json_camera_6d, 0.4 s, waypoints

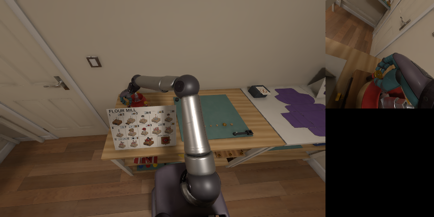R -266 -39 825, -1 65 76, -98 -16 13, 19, tips 15 30 123, 23 64 125, 5 63 125, -10 41 57, -22 41 51. Base. Camera 759, 0 -65 -76
{"arm": {"position": [-0.266, -0.039, 0.825], "rotation": [-0.201, 0.742, -0.640, -0.980, -0.156, 0.127], "gripper": 0.019, "thumb": [0.015, 0.030, 0.123], "index": [0.023, 0.064, 0.125], "middle": [0.005, 0.063, 0.125], "ring": [-0.010, 0.041, 0.057], "little": [-0.022, 0.041, 0.051]}, "base": [0.000, 0.000, 0.000]}

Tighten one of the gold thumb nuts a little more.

{"arm": {"position": [-0.265, -0.040, 0.825], "rotation": [-0.363, 0.704, -0.610, -0.932, -0.279, 0.232], "gripper": 0.005, "thumb": [0.018, 0.059, 0.112], "index": [0.022, 0.049, 0.120], "middle": [0.005, 0.046, 0.118], "ring": [-0.010, 0.043, 0.056], "little": [-0.021, 0.041, 0.051]}, "base": [0.000, 0.000, 0.000]}
